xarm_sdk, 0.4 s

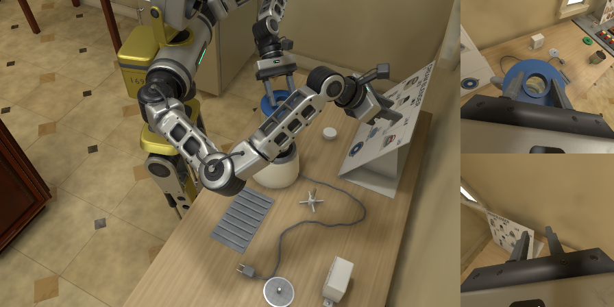R 626 -197 443, 80 32 -51, 36 -93 0, 34. L 370 -83 327, 38 -69 -62, -87 -49 0, 53. Base. Camera 400 -886 1047, -15 62 -77, 98 21 -1
right.set_servo_cartesian([625.9, -197.2, 443.4, -179.6, -59.6, 21.0])
right.set_gripper_position(261)
left.set_servo_cartesian([370.4, -83.3, 327.3, 179.7, -52.0, -60.6])
left.set_gripper_position(407)
base.move(0.0, 0.0, 0.0)

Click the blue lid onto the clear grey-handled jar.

right.set_servo_cartesian([625.8, -197.1, 443.5, -179.6, -59.6, 21.0])
left.set_servo_cartesian([370.8, -83.4, 328.4, 179.4, -51.8, -60.3])
left.set_gripper_position(577)
